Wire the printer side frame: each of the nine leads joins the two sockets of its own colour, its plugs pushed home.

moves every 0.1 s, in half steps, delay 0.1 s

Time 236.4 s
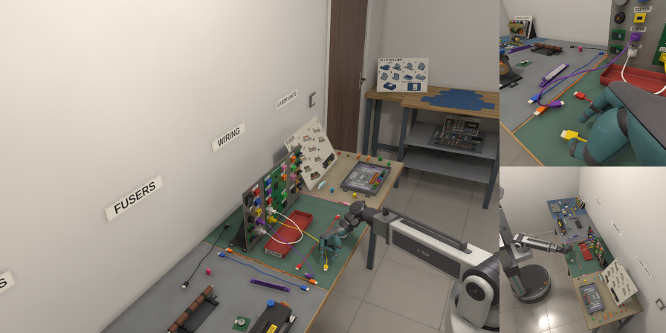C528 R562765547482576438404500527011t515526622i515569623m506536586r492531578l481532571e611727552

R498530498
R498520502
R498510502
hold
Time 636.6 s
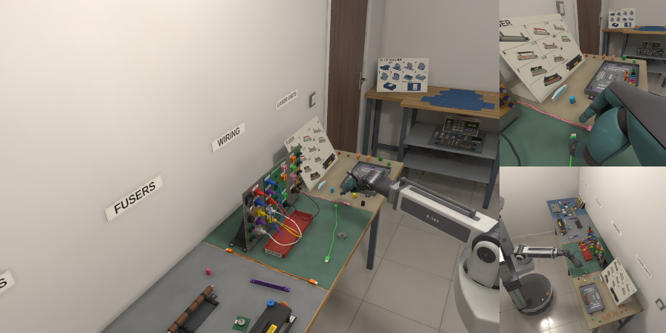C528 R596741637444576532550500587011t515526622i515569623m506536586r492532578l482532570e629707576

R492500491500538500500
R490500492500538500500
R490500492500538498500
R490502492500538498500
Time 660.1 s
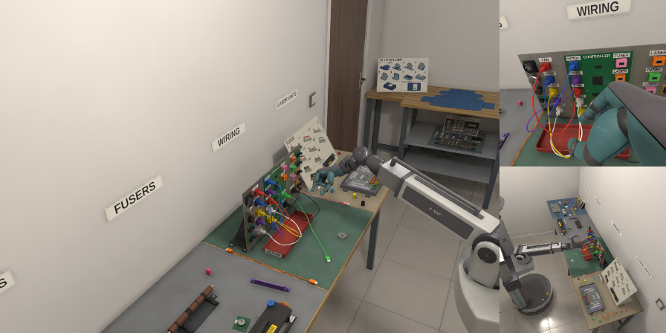C528 R559712592457571445421500562011t515526622i515569623m506536586r491532578l482532570e620685586

R503502485500478498500
R501502494500488498500
hold
hold
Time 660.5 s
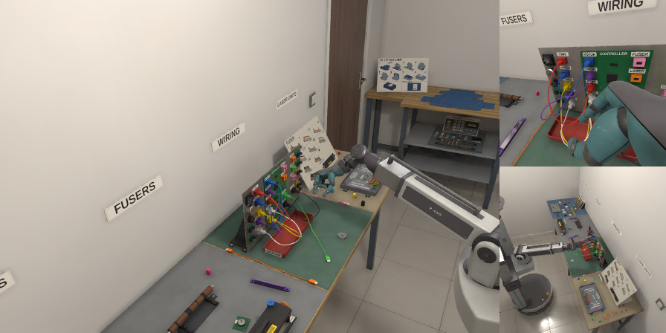C528 R560712590463572441415500553011t515526622i515569623m506536586r491532578l482532570e619685589

B500499500
B500495500
B500489500
B501482500
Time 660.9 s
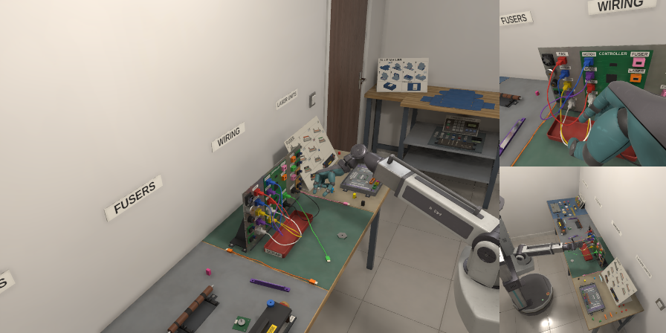C528 R561712592463572441415500553011t515526622i515569623m506536586r491532578l482532570e620685591

R501500504 B501476500
B501470500
B501465500
B502460500
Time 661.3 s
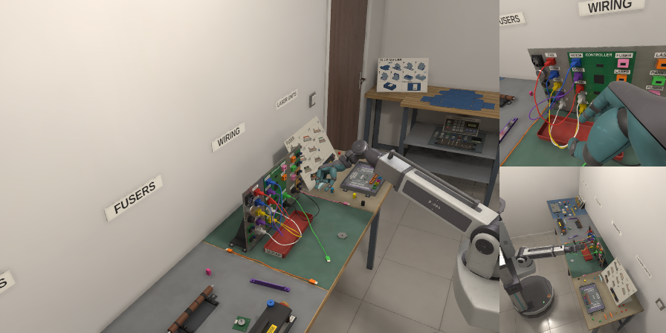C528 R565712604463572441415500553011t515526622i515569623m506536586r491532578l482532570e624684603

B502455500
B502451500
B502446500
B502442500
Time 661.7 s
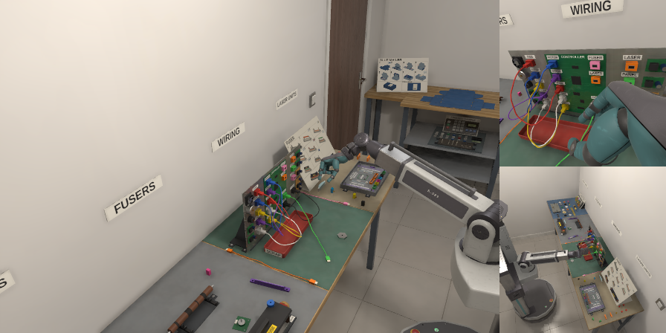C528 R572712624463572441415500553011t515526622i515569623m506536586r491532578l482532570e631684623

B502438500
B503435500
B503433500
R498502502 B503431500
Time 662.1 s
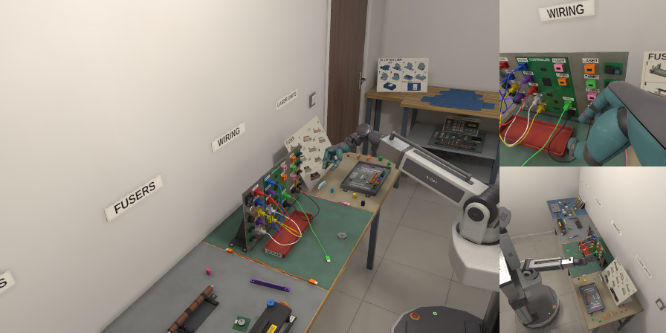C528 R581712651463572441415500553011t515526622i515569623m506536586r491532578l482532570e640684649

B503428500
B503427500
B502427499
B502427499
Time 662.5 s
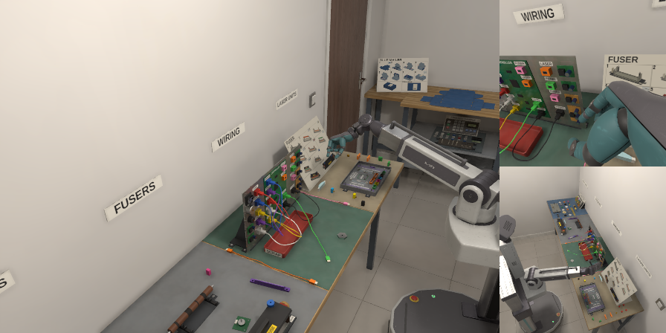C528 R592712681463572441415500553011t515526622i515569623m506536586r491532578l482532570e651685679

B503427500
B503427500
B503428500
B503431500
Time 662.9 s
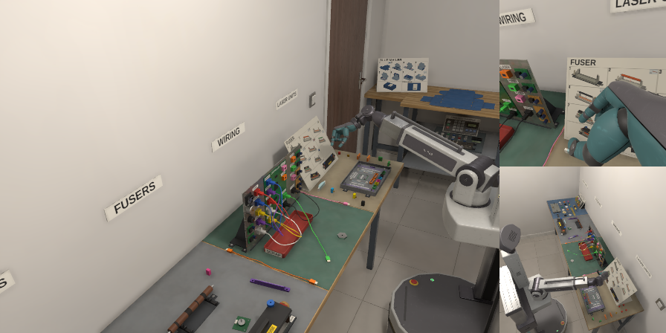C528 R602712711463572441415500553011t515526622i515569623m506536586r491532578l482532570e661685709

B503433500
B502436500
B502439500
B502443500
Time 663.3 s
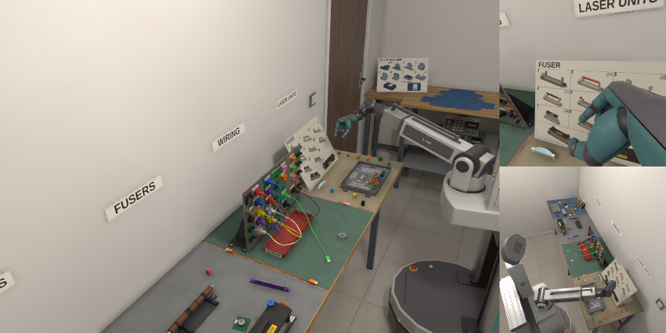C528 R610712734463572441415500553011t515526622i515569623m506536586r491532578l482532570e668685730

B502447500
B502451500
B502455500
B502461500
